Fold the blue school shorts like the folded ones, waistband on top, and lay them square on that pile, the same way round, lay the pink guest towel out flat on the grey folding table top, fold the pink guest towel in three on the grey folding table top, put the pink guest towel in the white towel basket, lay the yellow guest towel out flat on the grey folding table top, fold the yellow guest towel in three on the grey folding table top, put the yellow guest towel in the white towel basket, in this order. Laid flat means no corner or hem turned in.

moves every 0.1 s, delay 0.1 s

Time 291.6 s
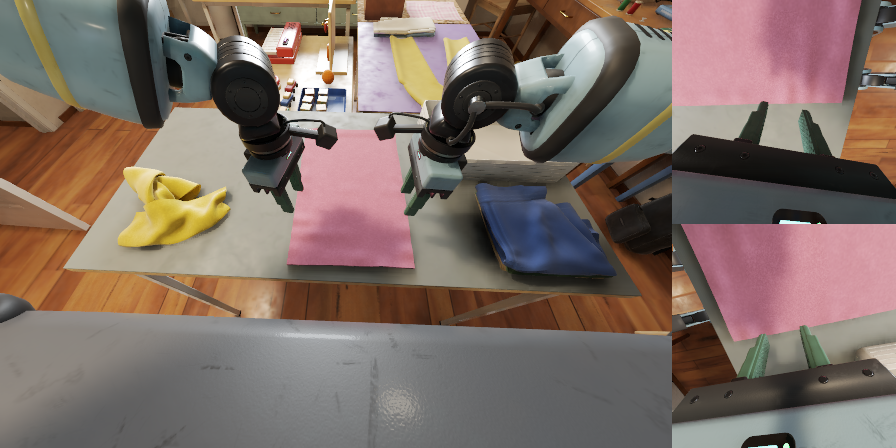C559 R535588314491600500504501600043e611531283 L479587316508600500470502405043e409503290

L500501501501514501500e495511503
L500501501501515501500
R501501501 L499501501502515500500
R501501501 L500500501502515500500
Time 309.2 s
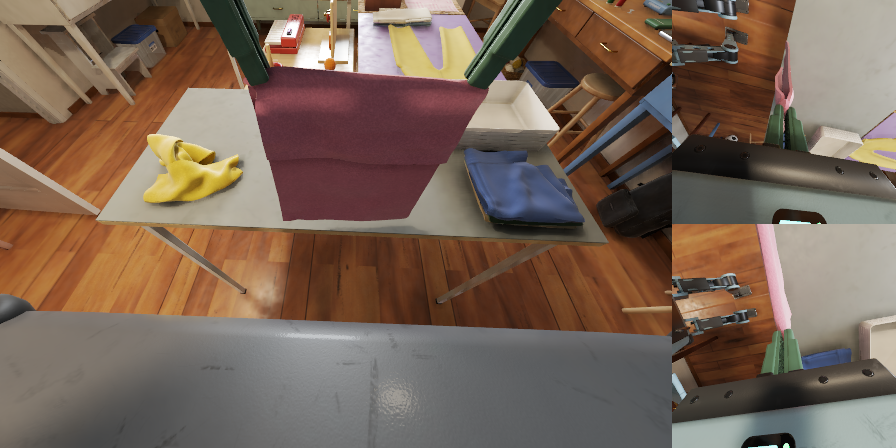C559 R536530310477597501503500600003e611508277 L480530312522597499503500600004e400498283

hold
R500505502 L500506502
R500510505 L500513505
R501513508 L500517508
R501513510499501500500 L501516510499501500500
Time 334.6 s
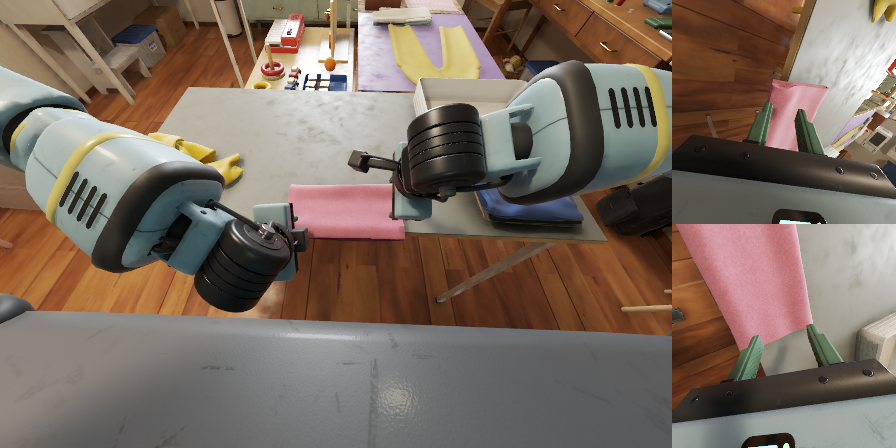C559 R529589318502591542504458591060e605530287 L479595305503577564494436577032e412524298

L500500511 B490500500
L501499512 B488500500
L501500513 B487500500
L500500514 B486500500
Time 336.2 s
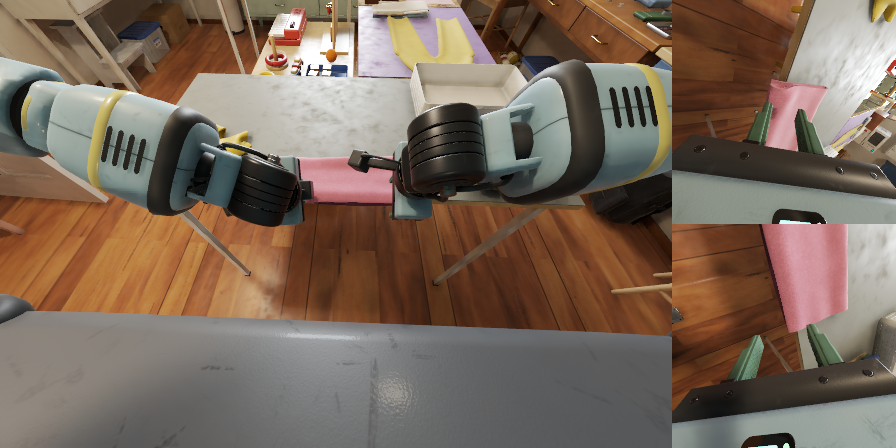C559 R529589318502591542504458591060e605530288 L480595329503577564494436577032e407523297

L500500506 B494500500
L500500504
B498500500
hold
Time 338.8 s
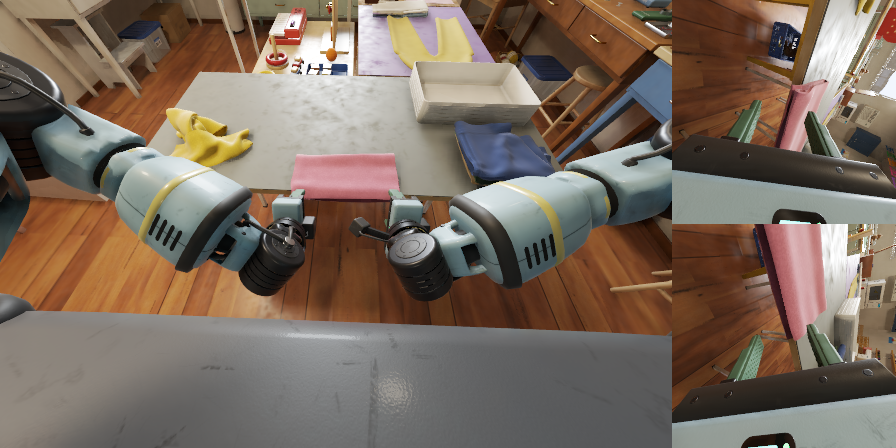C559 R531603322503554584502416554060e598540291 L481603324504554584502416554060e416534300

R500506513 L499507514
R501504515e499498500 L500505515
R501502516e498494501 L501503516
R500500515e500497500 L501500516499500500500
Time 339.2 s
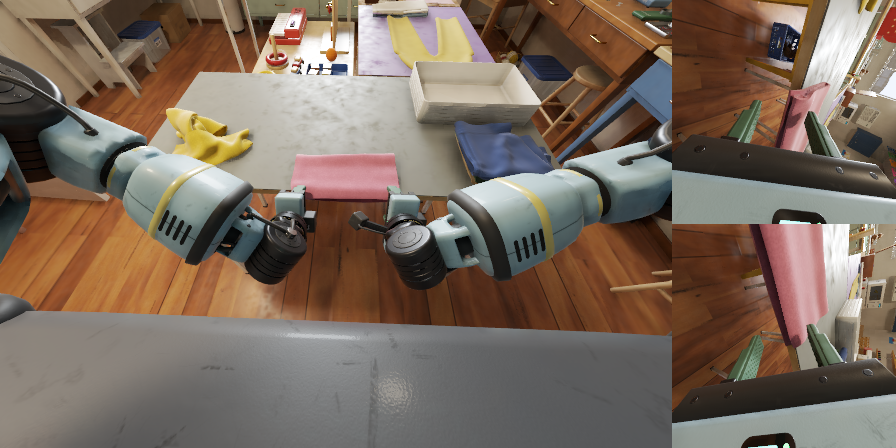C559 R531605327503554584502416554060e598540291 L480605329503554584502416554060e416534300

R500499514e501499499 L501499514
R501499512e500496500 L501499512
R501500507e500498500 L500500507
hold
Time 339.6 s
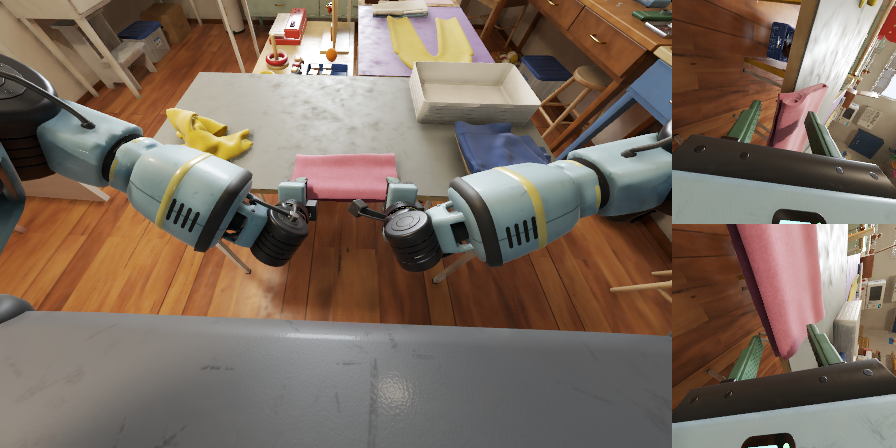C559 R532605333503554584502416554060e598538291 L481605336503555583502416555060e415533300

hold
hold
hold
hold
R500497500500500500460 L501497499500501500460
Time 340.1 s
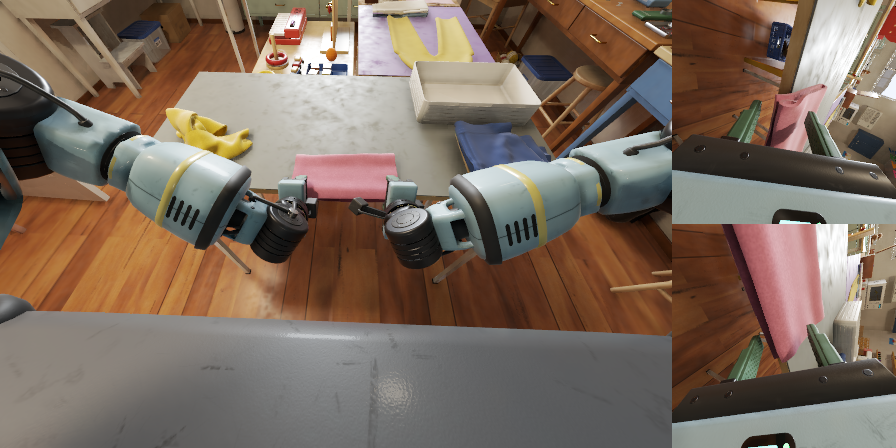C559 R532605334503554584502416554060e598538291 L481605336503555583502416555060e415533300

R500494499500500499460 L501494498501501500460
R500493499500500499460 L500492498501500500460
R500493498500500500464 L500493498500500500460
R500496499 L500496499500500500490
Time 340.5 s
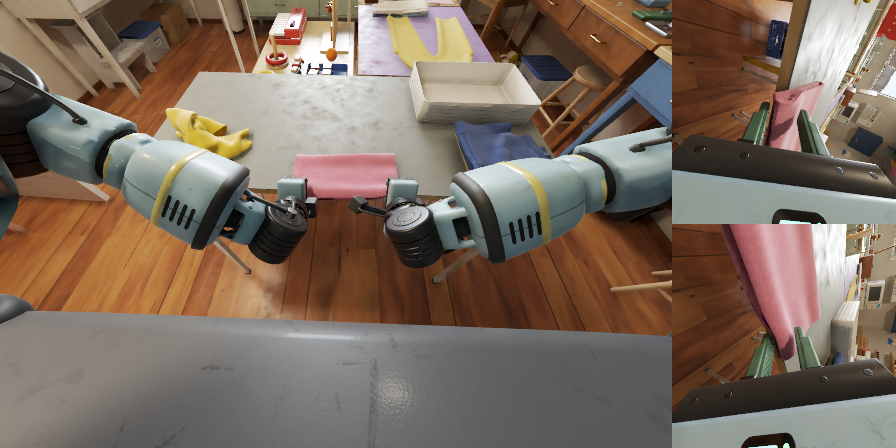C559 R532603334504554584502416554022e598537291 L481603336504554584503416554031e415532300

L500499499500500500490
L500500500500500500495
L500500500500500500490
L500500500500500500495
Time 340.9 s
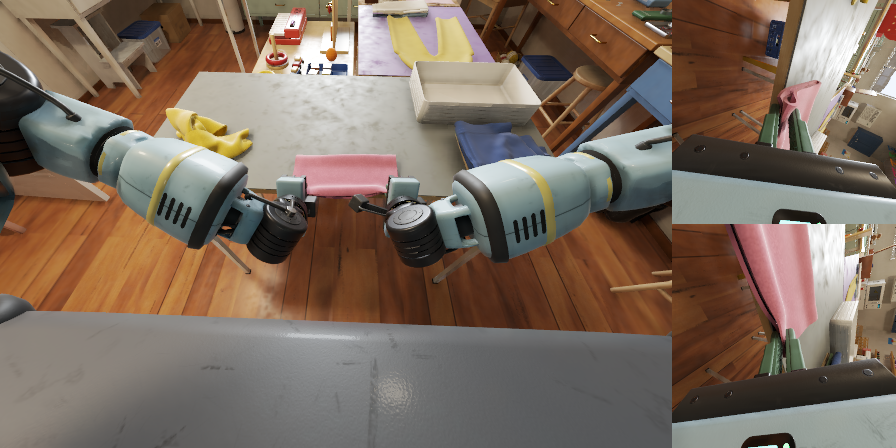C559 R532602333504555584502416554007e598536291 L481602335504554584503416554009e414531300

L500500500500500500494
L500500500
hold
hold
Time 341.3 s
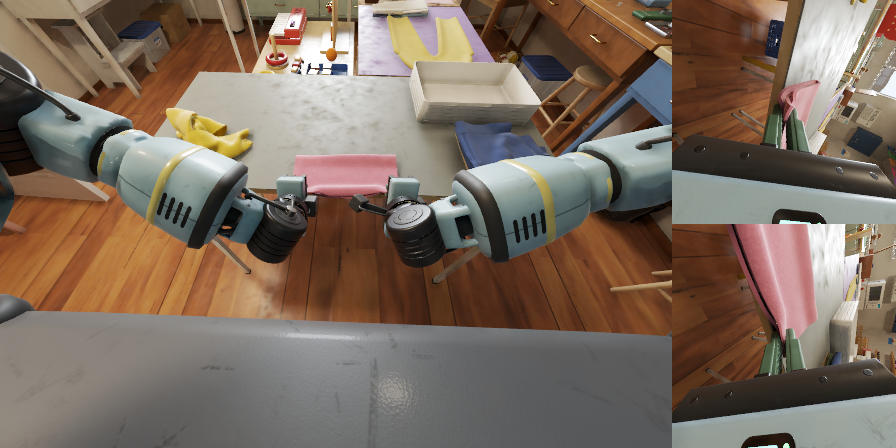C559 R532602333504555584502416555007e598536291 L481601335504554584503416554008e414531300

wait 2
R500492501496500500500 L500493502496500500500
R501485503492500500500 L499486503492500500500
R501481504491500501500 L499481504491499500500
R501481505490500501500 L500481505490499500500
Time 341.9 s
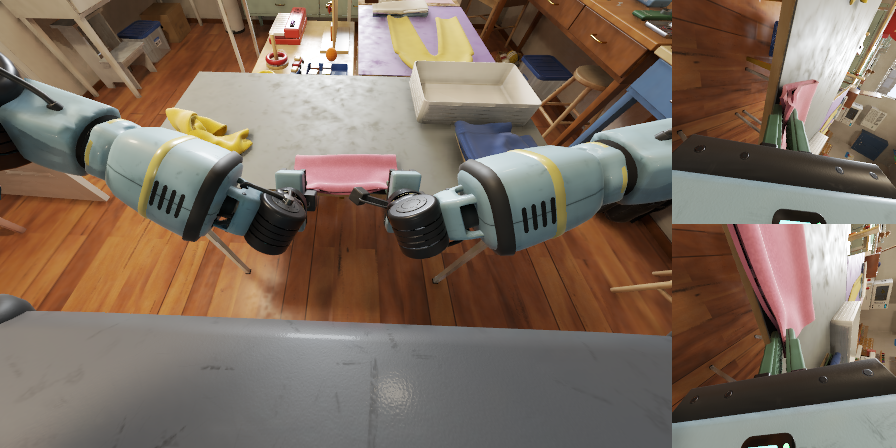C559 R532598334504559580502419559007e600533290 L481599336504559581503419559008e412528299

R501481507488500500500 L501480508488500501500e494474493
R501481508487500500500e503476495 L500480509487500501500e496475493
R501481509486500501500 L501480510487500500500e497480494
R500480511485500501500 L501480512487500500500
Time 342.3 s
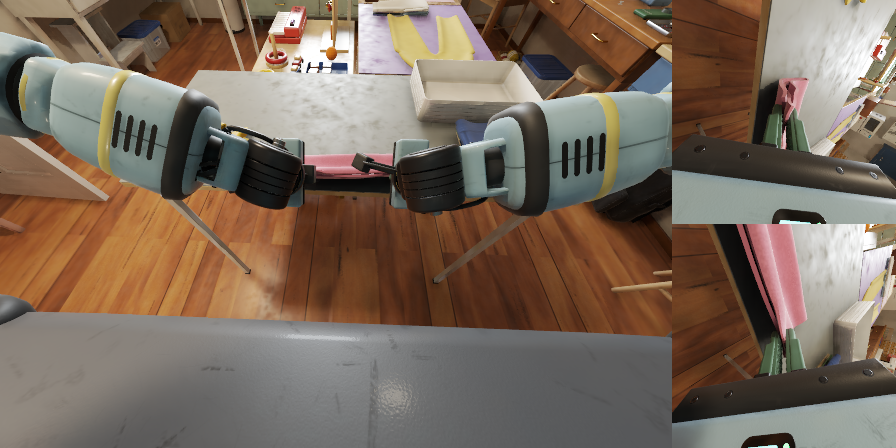C559 R532589336503572570503430572007e602523287 L481590338502572569503431572008e410517296

R500483512484500501500 L500482513485500501500
R500480513485500501500 L500480514485500501500
R501479513485500501500 L501478515485500500500
R501479514484500500500 L501479515485500500500
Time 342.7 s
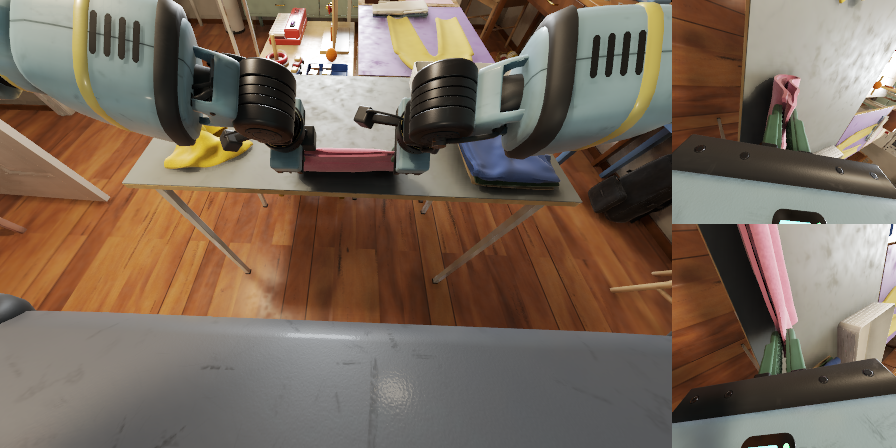C559 R532582342502585553503447585007e601517286 L481582344502585552504448585008e410512294

R502479514484500500500 L502479515485500501500
R502478512484500501500 L502478513485500501500
R504477508485500501500 L503476509486500500500
R504474505486500500500 L504475505487500500500e517494502
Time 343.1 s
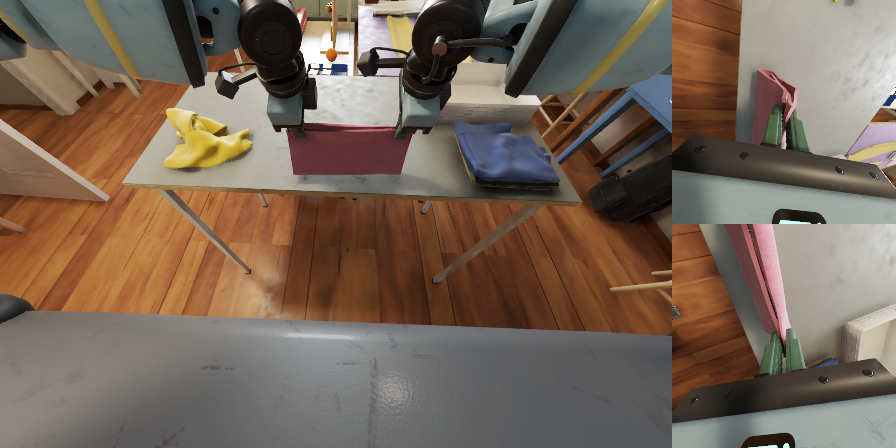C559 R533573348501595532504468595007e597514288 L482573350501595532504468595008e414511295

R506473502488500500500 L506474503488500501500
R508472501489500500500 L508471503489500501500
R511472501489500500500 L511471502490500501500
R511472501490500500500 L511473501491500501500
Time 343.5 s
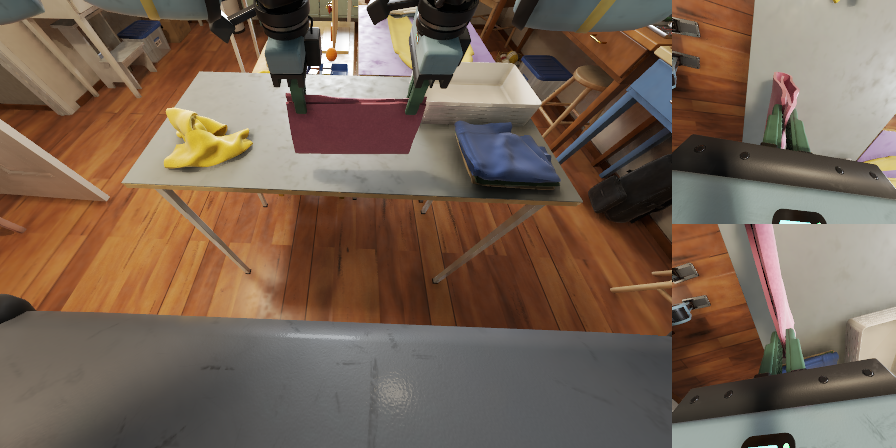C559 R535561349501599514504486599007e592511289 L485561352501599514504486599008e423508297

R511474500491500500500 L510475501492500501500
R510477500492500500500 L509477501493499501500
R507487500 L506486500496500500500
R502496500
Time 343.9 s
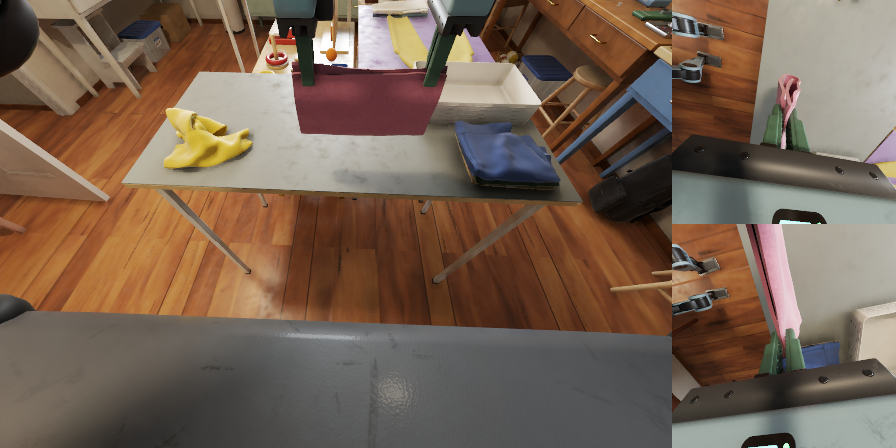C559 R540549350500600501503499600007e587508289 L489549352500600501504499600008e435506297

R500500499499500500500
hold
hold
hold
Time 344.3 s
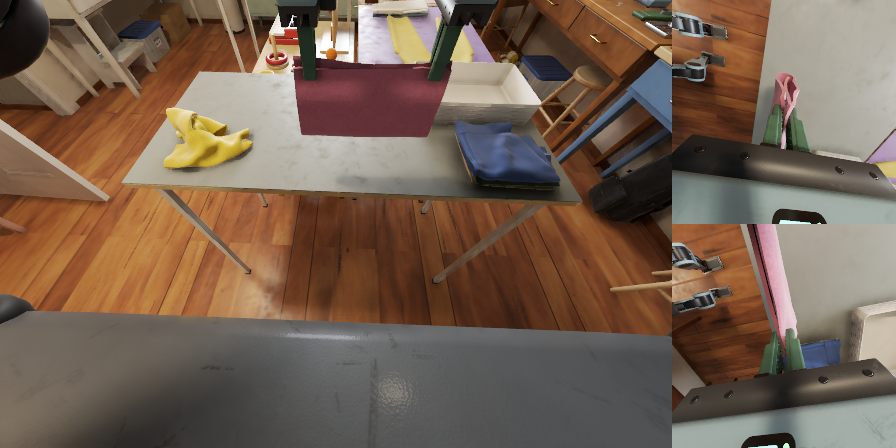C559 R541548350500600500503500600007e587508289 L490548352500600500504500600008e436506297

L500500500
R500500500
hold
hold
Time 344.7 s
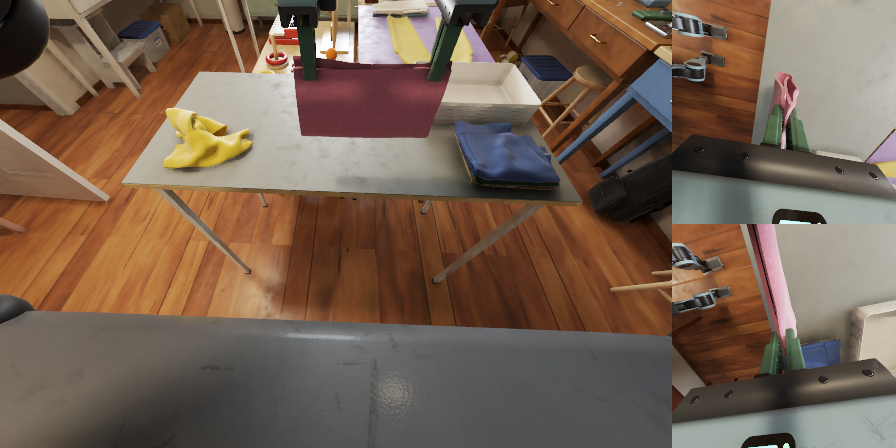C559 R541548350500600500503500600007e587508289 L490548352500600500504500600008e436506297

hold
hold
hold
hold
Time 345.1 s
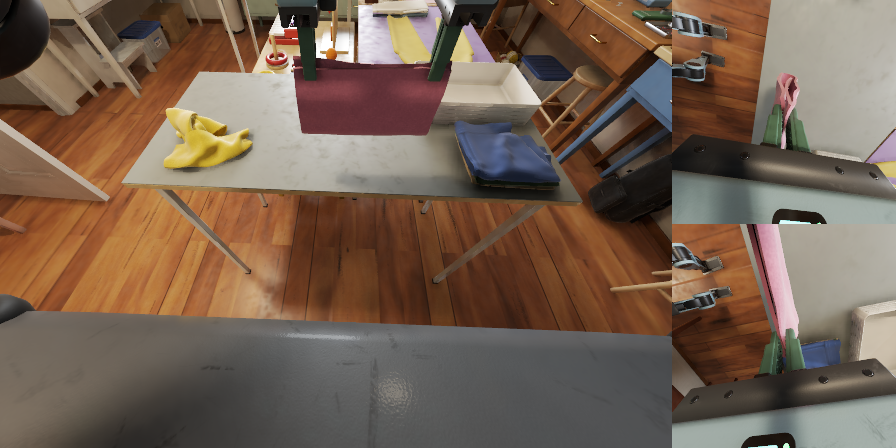C559 R541548350500600500503500600007e587508289 L490548352500600500504500600008e436506297

hold
hold
hold
hold
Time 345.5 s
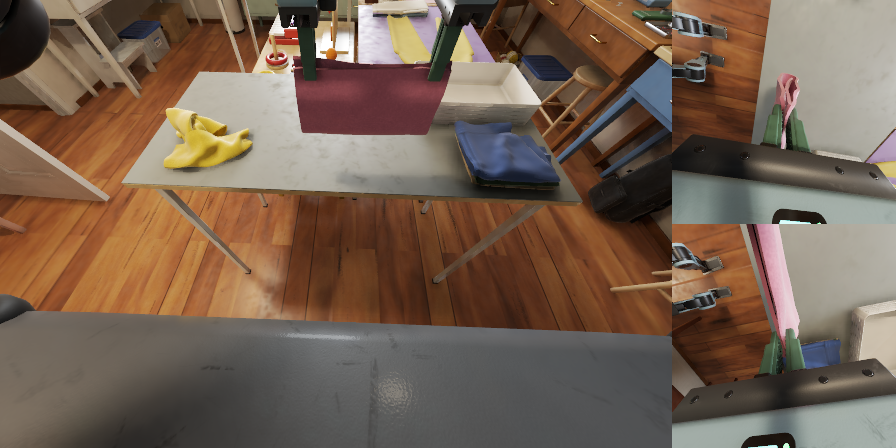C559 R541548350500600500503500600007e587508289 L490548352500600500504500600008e436506297

hold
hold
hold
B503498500
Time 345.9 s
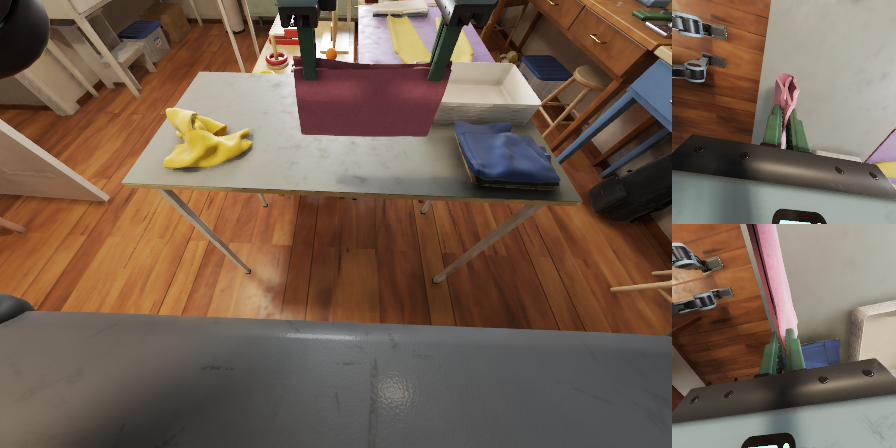C559 R541548350500600500503500600007e587508289 L490548352500600500504500600008e436506297

B508493500
B514488500
B520483501
B525479501
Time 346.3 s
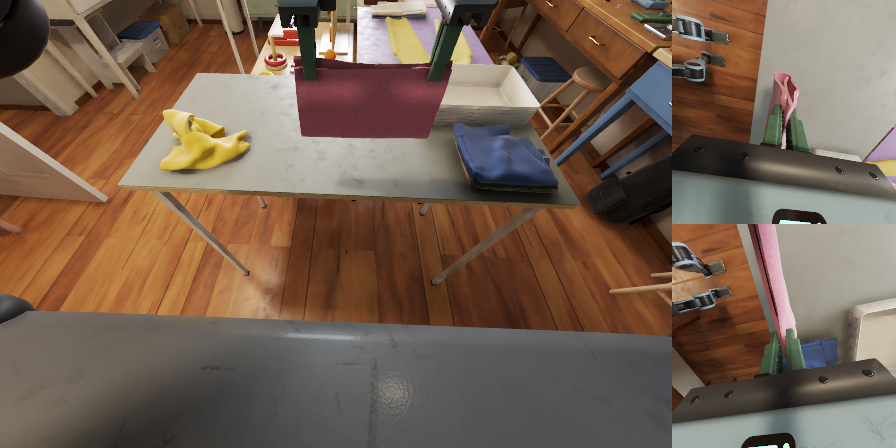C559 R541548350500600500503500600007e587508290 L490548352500600501504499600008e437506298

B530475501
B534471501
B537469501
B540466501
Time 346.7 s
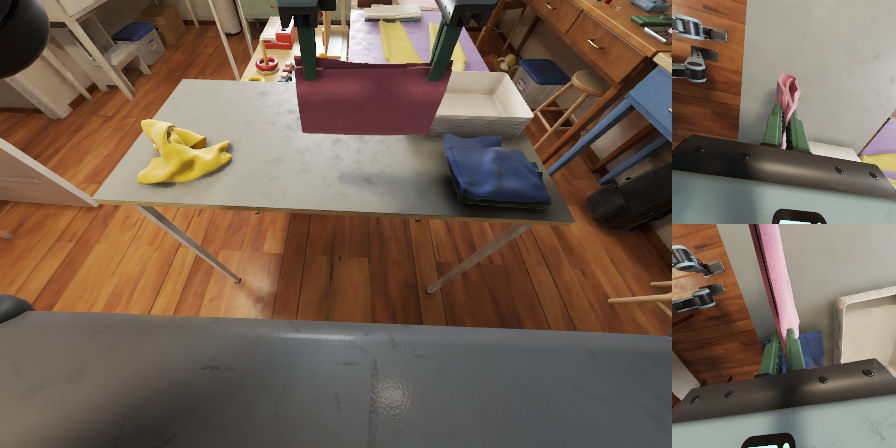C559 R541548350500600500503500600007e587508290 L490548352500600501504499600008e436506297

B543464501
B544463501
B544464501
B544464501
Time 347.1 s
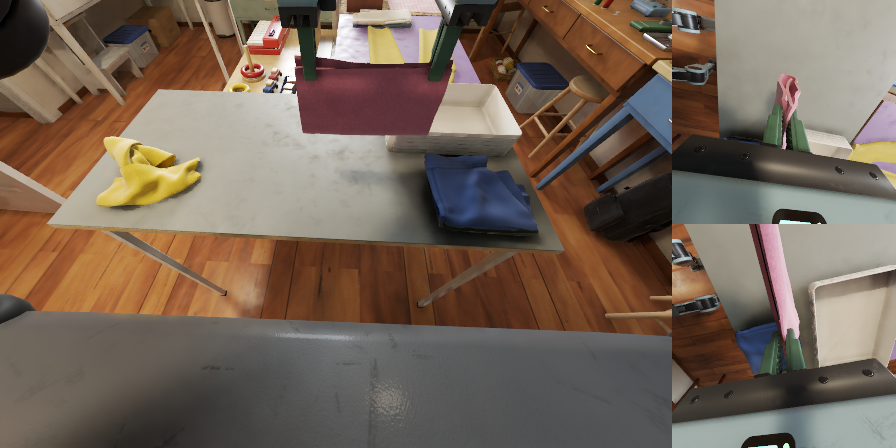C559 R541548350500600500503500600007e587508289 L490548352500600500504500600008e436506297

B543464501
B541465501
B539467501
B535470501
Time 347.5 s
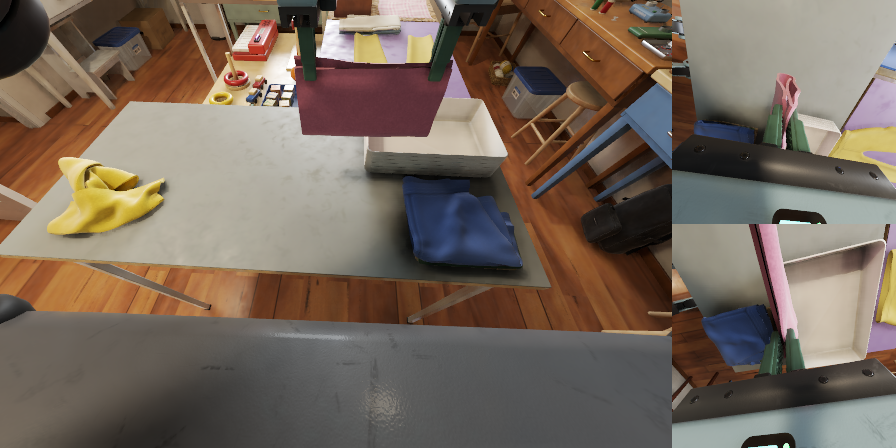C559 R541548350500600500503500600007e587508289 L490548352500600500504500600008e436506297

B531474501
B527478501
B522482500
B516486500
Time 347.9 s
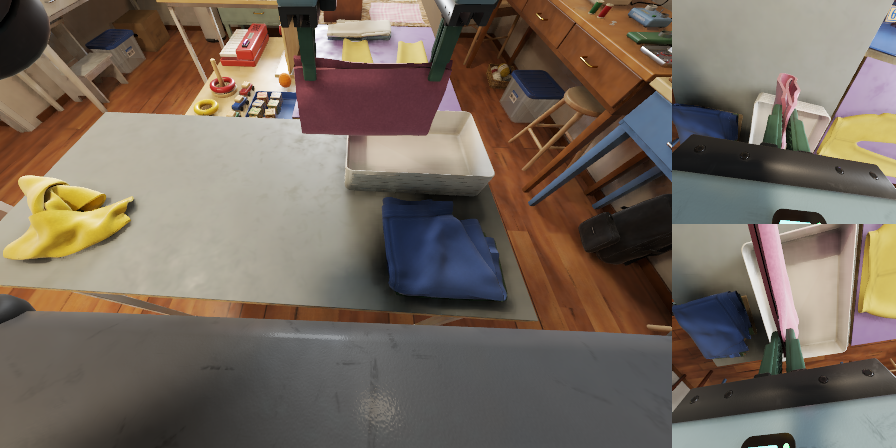C559 R541548350500600500503500600007e587508289 L490548352500600500504500600008e436506297

B511491500
B506495500
hold
hold
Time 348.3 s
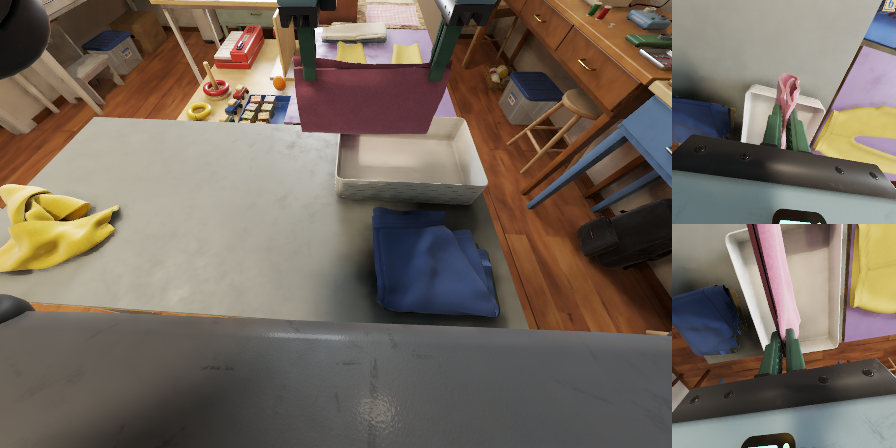C559 R541548350500600500503500600007e587508289 L490548352500600500504500600008e436506297

B501499500
B502498500
B504497500
B504497500
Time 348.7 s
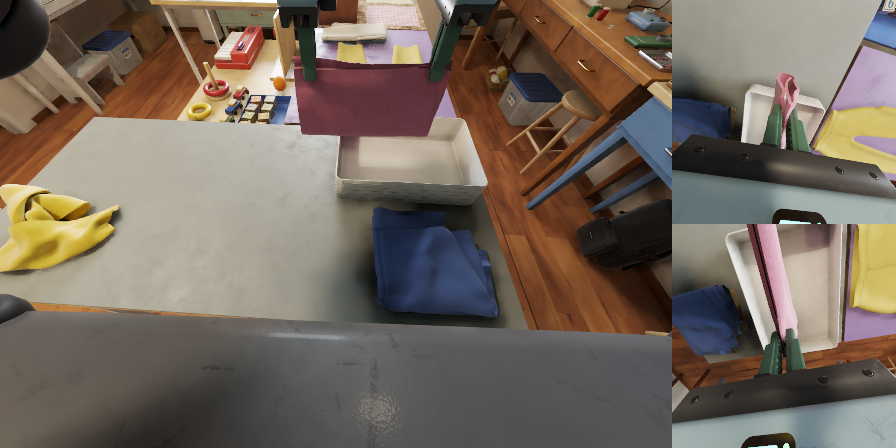C559 R541548350500600500503500600007e587508290 L490548352500600501504499600008e436506297

B504496501
B505496501
B506495500
B506495500
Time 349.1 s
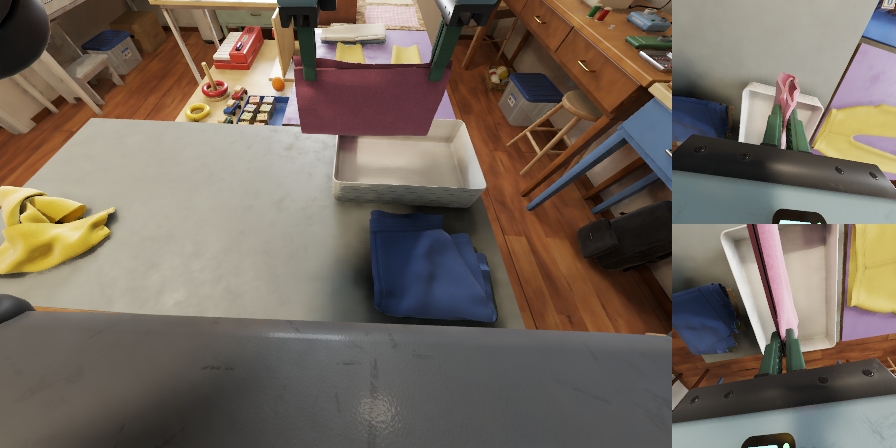C559 R541548350500600500504500600007e587508290 L490548352500600501504499600008e436506297

B506494500
B507494500
B507494500
B508494500
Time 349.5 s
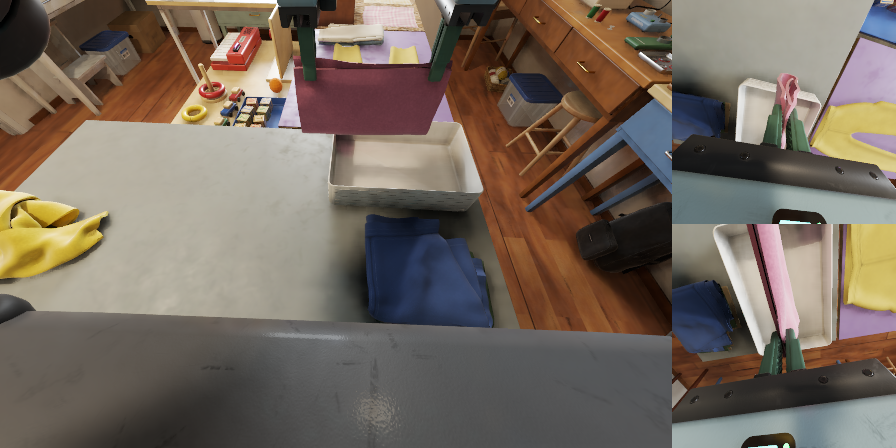C559 R541548350500600500504500600007e587508290 L490548352500600501504499600008e436506297

B508494500
B508493500
B508493500
B508493500
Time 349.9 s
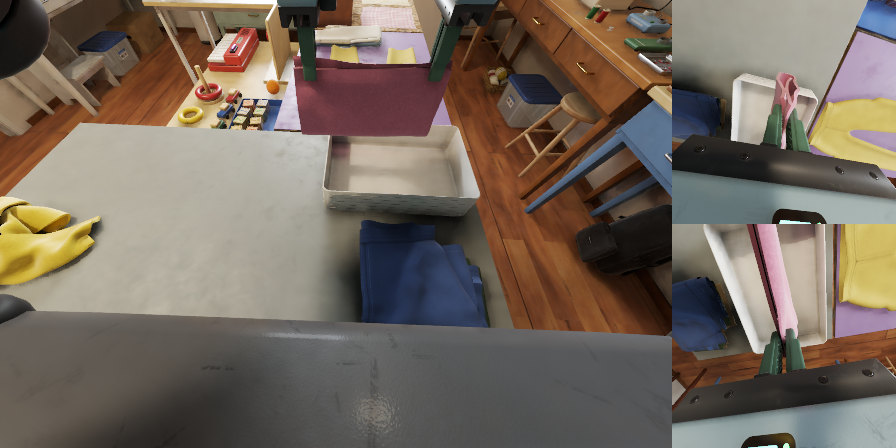C559 R541548350500600500504500600007e587508289 L490548352500600500504500600008e436506297

B508493501
B508493501
B509493500
B508494500
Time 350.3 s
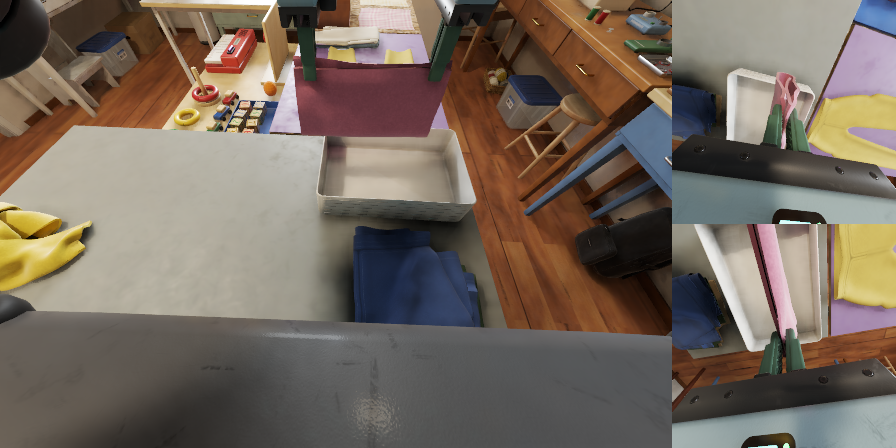C559 R541548350500600500504500600007e587508289 L490548352500600500504500600008e436506297

B508494500
B507494500
B507494500
B507494500
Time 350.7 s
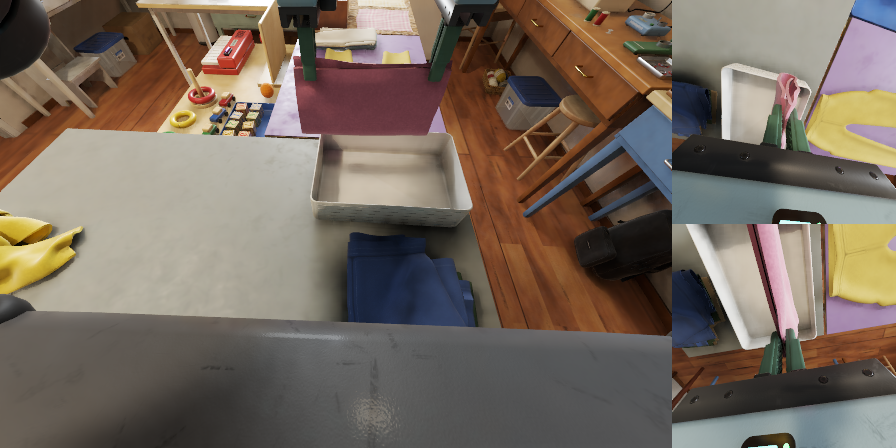C559 R541548350500600500504500600007e587508289 L490548352500600500504500600008e436506297

B506495500
B505495500
B505496500
B505496500
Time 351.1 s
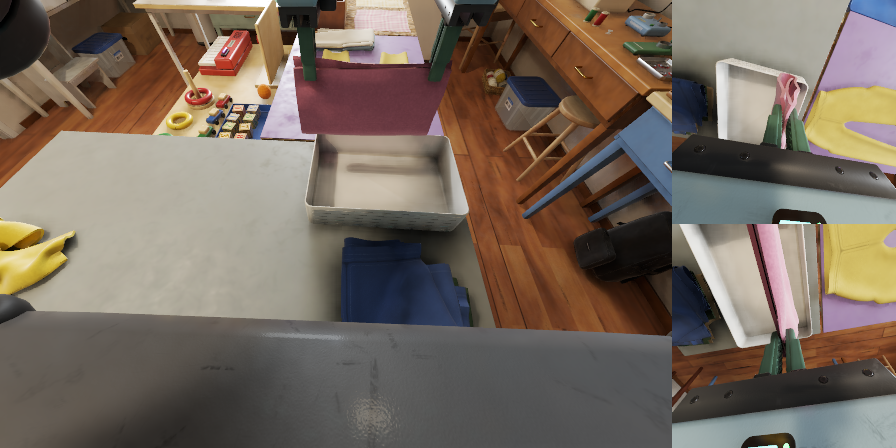C559 R541548350500600500504500600007e587508289 L490548352500600500504500600008e436506297

B504497500
B503497501
B502498501
B502498500
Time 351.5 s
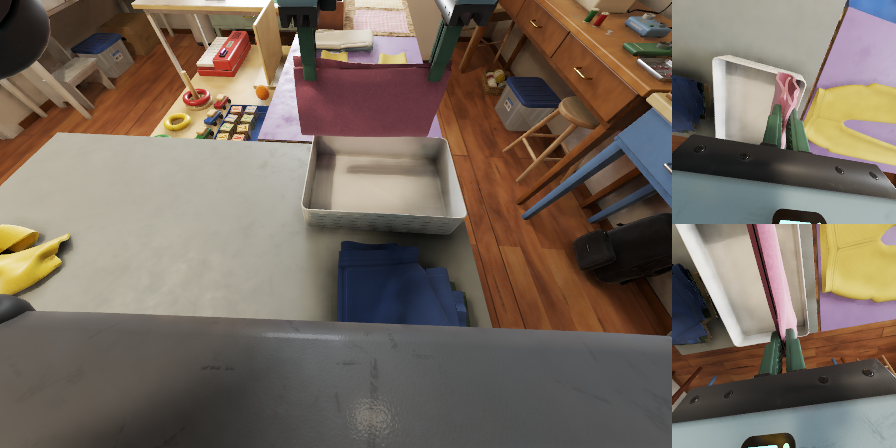C559 R541548350500600500504500600007e587508289 L490548352500600500504500600008e436506297

hold
hold
hold
hold
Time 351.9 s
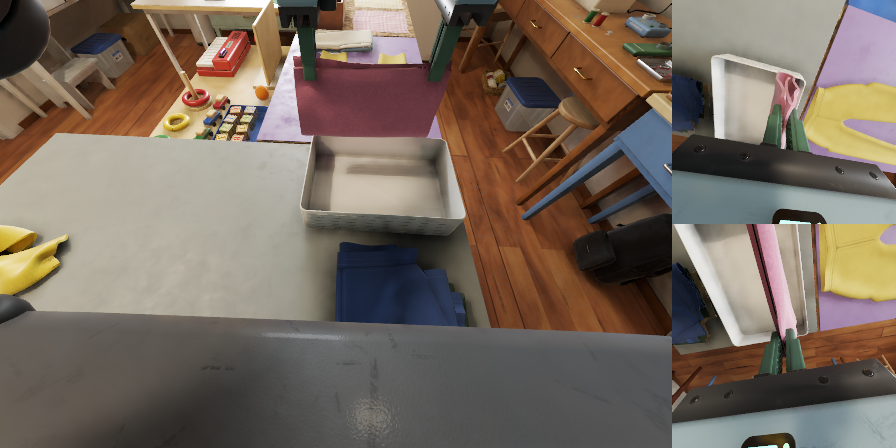C559 R541548350500600500504500600007e587508289 L490548352500600500504500600008e436506297

R500500500
hold
hold
hold
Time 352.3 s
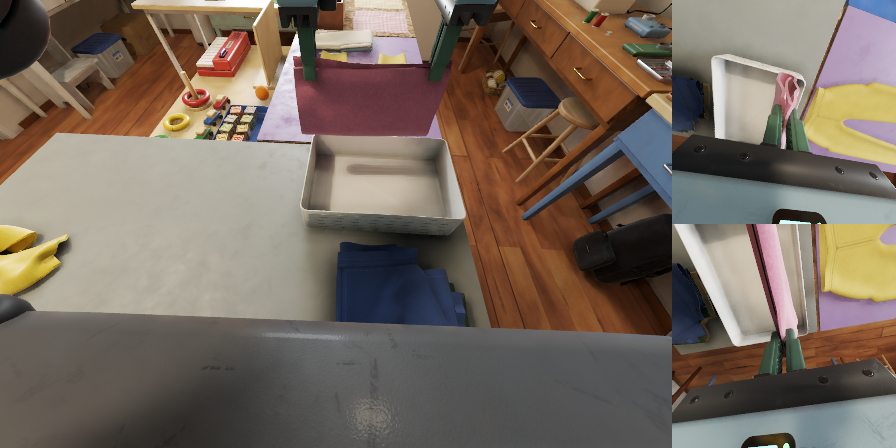C559 R541548350500600500504500600007e587508289 L490548352500600500504500600008e436506297

hold
hold
hold
hold
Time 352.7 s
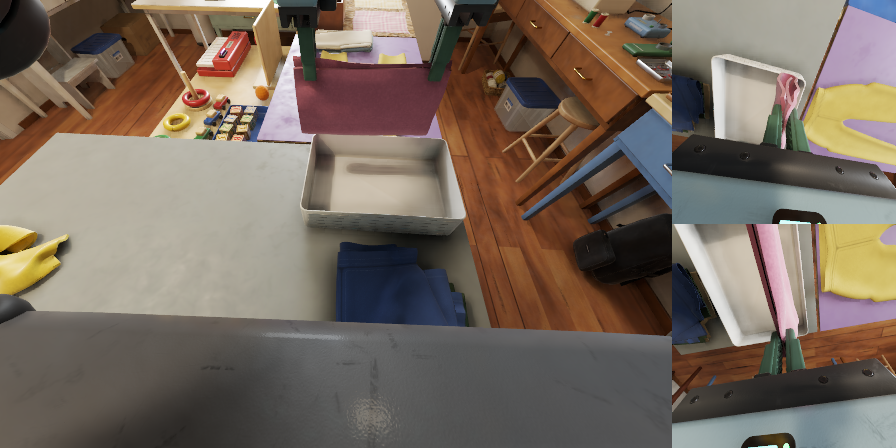C559 R541548350500600500504500600007e587508289 L490548352500600500504500600008e436506297

hold
R500500500
hold
hold
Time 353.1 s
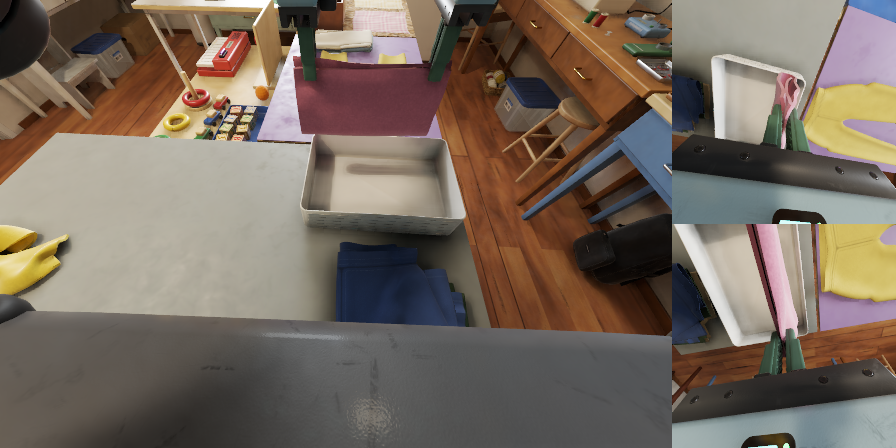C559 R541548350500600500504500600007e587508289 L490548352500600500504500600008e436506297

hold
hold
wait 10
R508502502 L508502503
R516505505 L516505507
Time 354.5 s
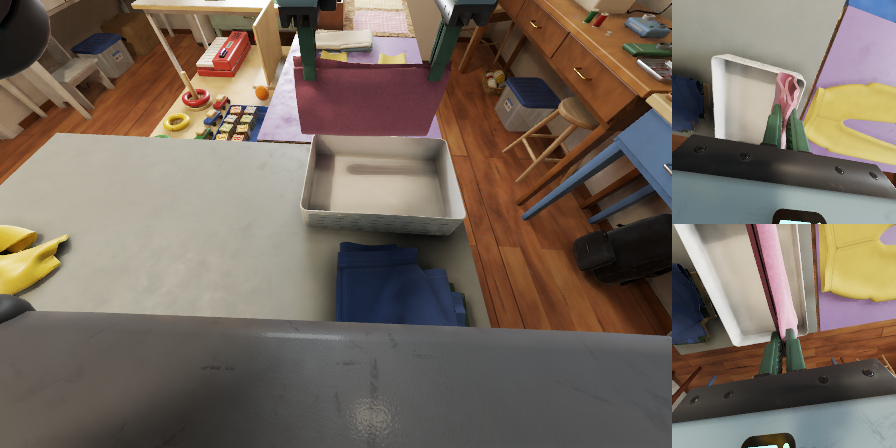C559 R541548350500600500504500600007e587508289 L490548352500600500504500600008e436506297

R520508507499501500500 L520508508
R518510507 L518510508
R513513506 L513512507500501500500
R510515506 L509514507
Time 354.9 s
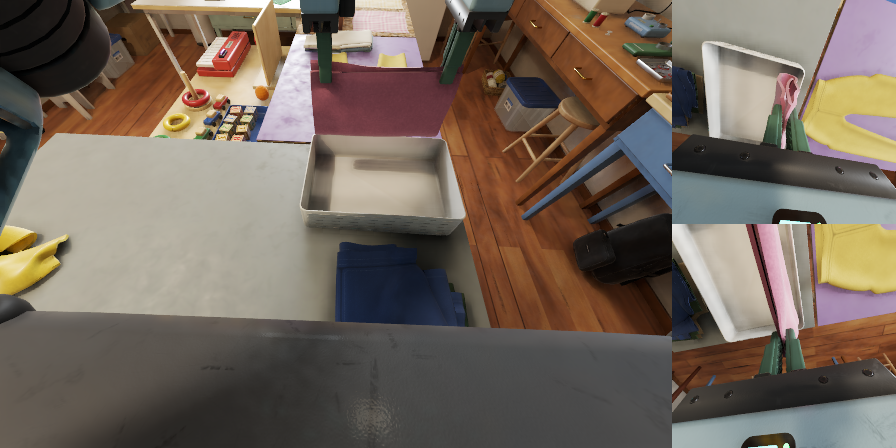C559 R548551352500600500504500600007e590510289 L497552355500600500504500600008e446510298

R506519506500501500500 L506519506
R503523505 L503523505
R502527503 L501527504
R501527502501500500500 L500528502e496510503
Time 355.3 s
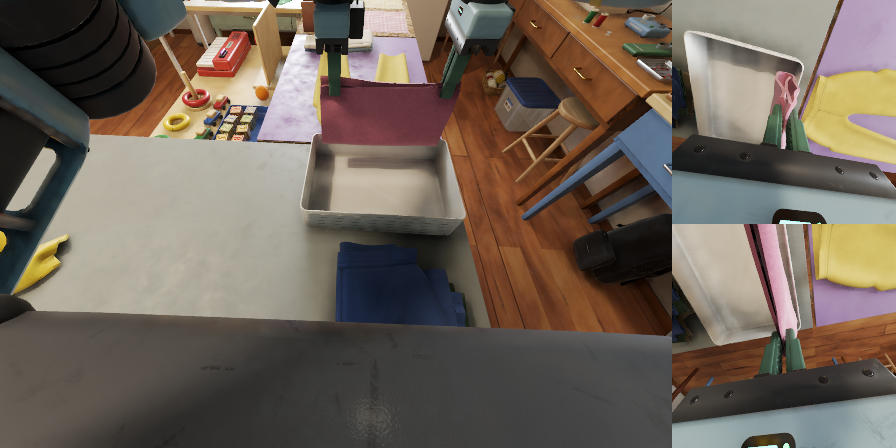C559 R551560355500600500505500600007e592514290 L500559358500600500505500600008e451515299

R500528499503500500500 L500529499502500500500
R500527495505500500500 L500526495505500500500
R500521488507500499500 L499520488508500500500
R499513482510500499500 L499513481510500499500
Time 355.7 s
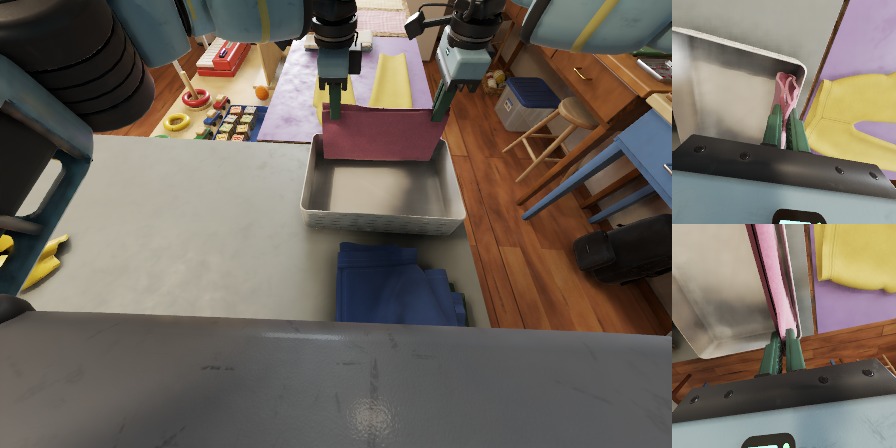C559 R551572355500600505505495600007e596519289 L500572357500600504505496600008e446519300

R498509477511500500500 L499509476511500499500
R499509473511500500500e528496482 L499509473511500499500e473485495
R499512474511500500500 L499512472510500499500
R498515476510500500500 L499514474509500499500
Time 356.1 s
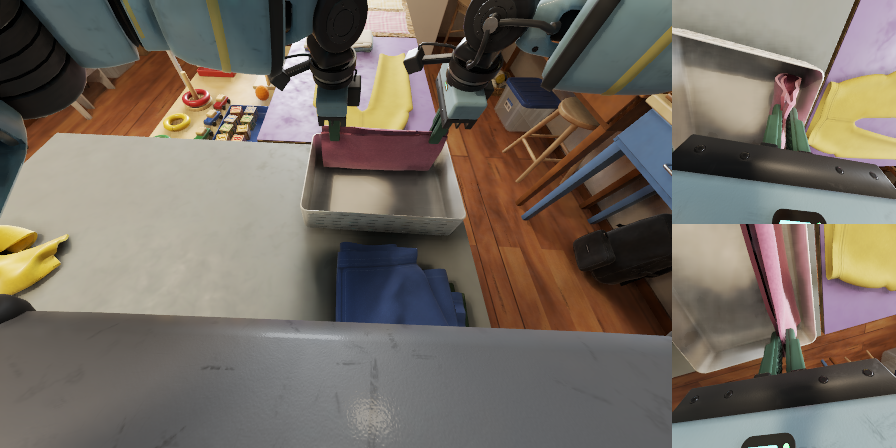C559 R551577345501598520505480598007e608519283 L500577348501598521505479598008e432514300

R498517478509500499500 L499517476508500499500
R499518479508500499500 L499518478507501500500
R499518480507500500500 L499519479506501500500
R499518482506500500500 L499518481505500500500
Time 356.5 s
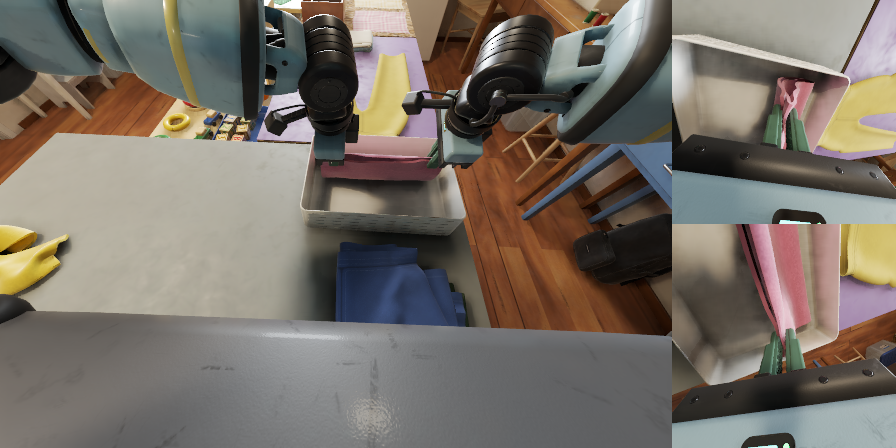C559 R550584335502594533505467594007e615521278 L499584338502594533505467594008e427512298

R499518483505500500500 L499518483504500500500e502499500
R499518485504500500500 L499518484504500500500e503502501
R500517486503500500500 L499517485e502506502
R500516488502500500500 L499517487501500500500e502506502
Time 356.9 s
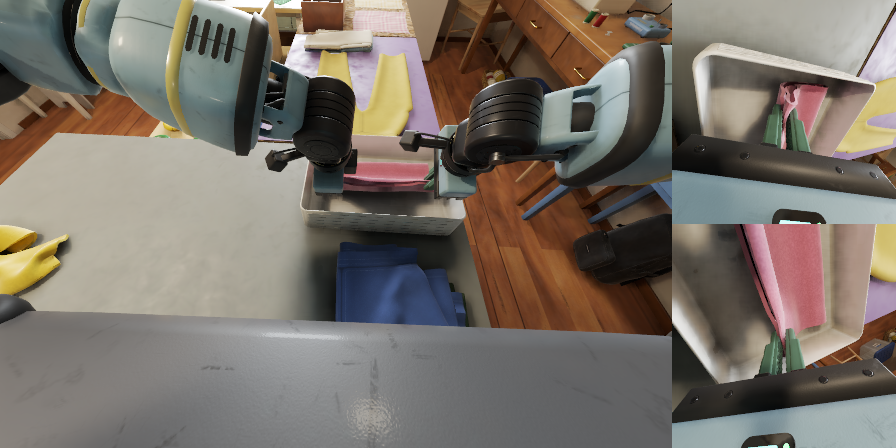C559 R549592328502592540505460592007e618525277 L499592330502592540505460591008e427513299

R500515490502500500500 L499515489501500500500
R500514491e500503500 L500513491
R499508494e498500501 L500508494501500500500
Re499500501
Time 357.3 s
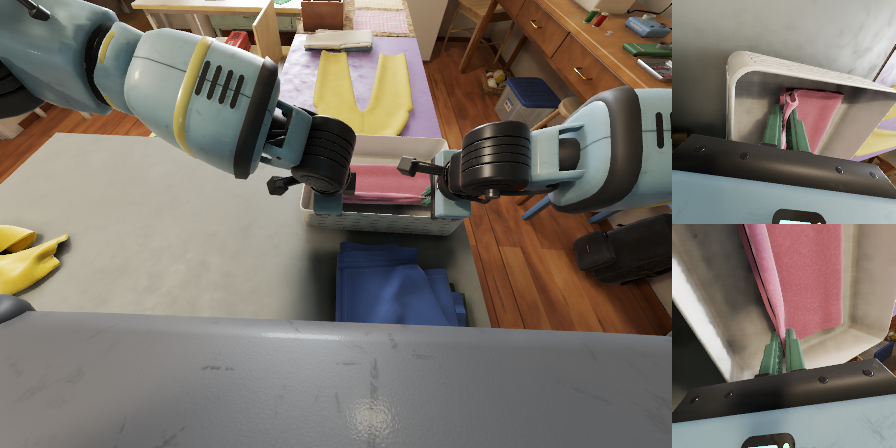C559 R549599323502591542505458591007e619528276 L498598326502591541505458591008e428515300

R500500500
hold
hold
hold
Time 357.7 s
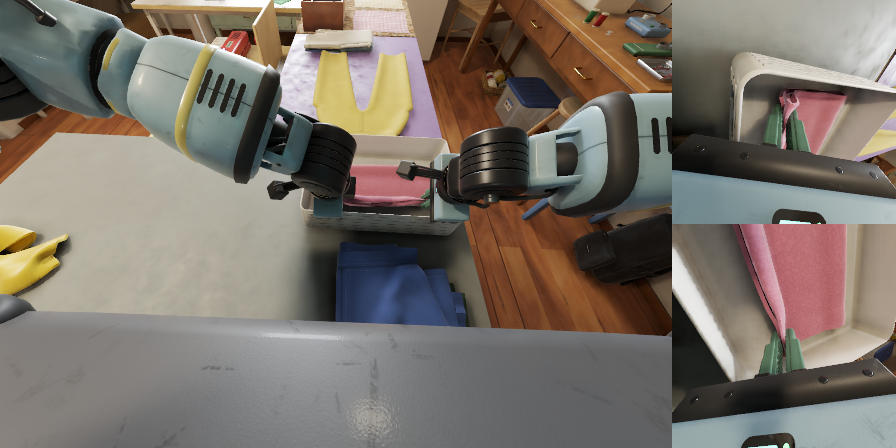C559 R549599322502591542505458591007e619527276 L498599325502591542505458591008e428515300

R500501499497500499523 L500501500497500500523
R500501499494500499500 L500501499493500500500
R500500499493500500500 L499500499492500500500
R500500499493500501500 L499500499493500500500
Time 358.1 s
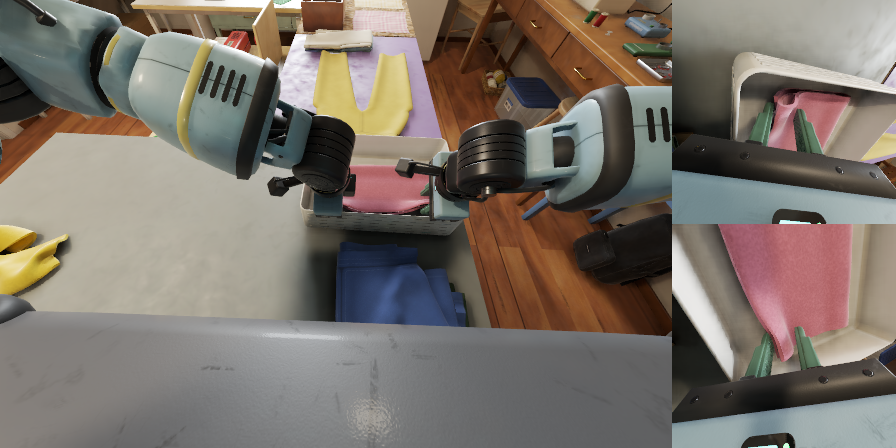C559 R549599322503593536505464593030e618527277 L498599325502593536505464593031e428516300

R500500499 L500499499495500500500
R500500499498500500500
hold
hold
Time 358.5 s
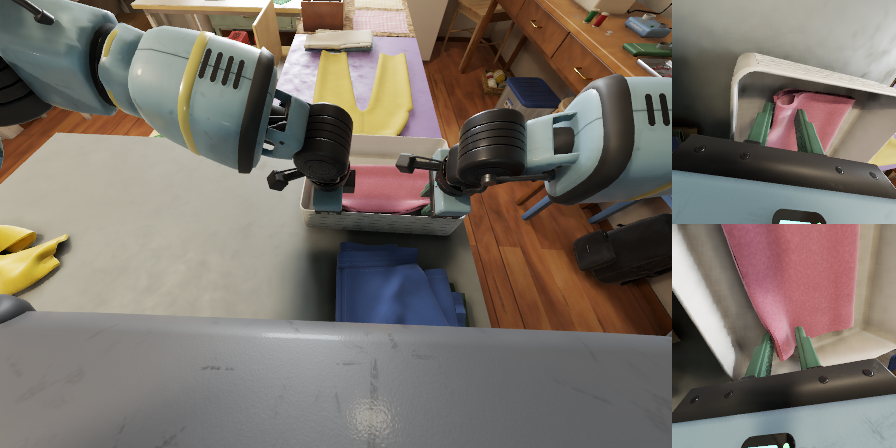C559 R549599322502595531505469595030e618527277 L498599324502595530505470595031e427517300

R500496498 L500496499
R499491496498499500500 L500492497499500500500
R499488496497499501500 L500489496498500500500
R500487497497500501500 L500487496497500501500
